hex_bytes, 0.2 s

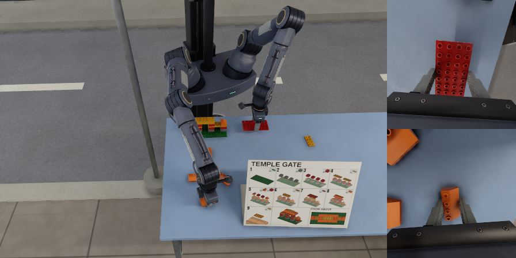R 36 1167 567, 0 100 0, 32 0 -95, 31. L 289 1119 957, 0 100 0, -1 0 100, 63. Base. Camera 1185, -2 77 64, 100 2 0

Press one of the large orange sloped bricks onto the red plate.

8017FC71D800800800FFF800800800800800800847800800800
